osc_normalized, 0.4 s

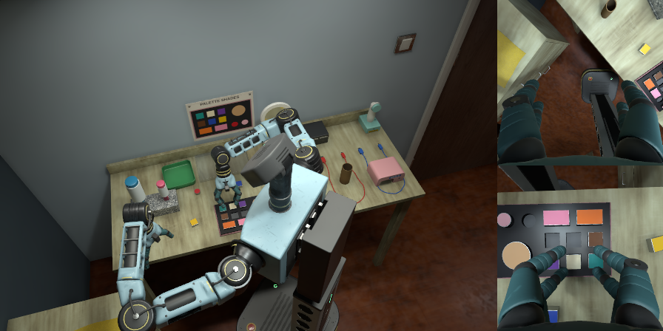R 370 -137 65, -27 28 -92, 72 69 0, 38, tips 19 -27 131, 19 27 131, -19 27 131, -19 -27 131. L 407 241 248, 0 0 -100, 0 -100 0, 112, tips 19 66 131, 19 -66 131, -19 -66 131, -19 66 131. Base. Camera -246 570 1440, 36 -52 -78, -85 -52 -5

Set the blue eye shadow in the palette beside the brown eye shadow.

[0.126, -0.501, -0.051, 0.007, -0.002, -0.042, 0.33, 0.000, 0.000, 0.000, 0.000, 0.000, 0.000, 0.000, 0.000, 0.000, 0.000, 0.000, 0.000, -0.001, -0.005, 0.001, 0.000, 0.000, 0.000, -1.00, 0.000, 0.000, 0.000, 0.000, 0.000, 0.000, 0.000, 0.000, 0.000, 0.000, 0.000, 0.000, 0.000, 0.000, 0.000]
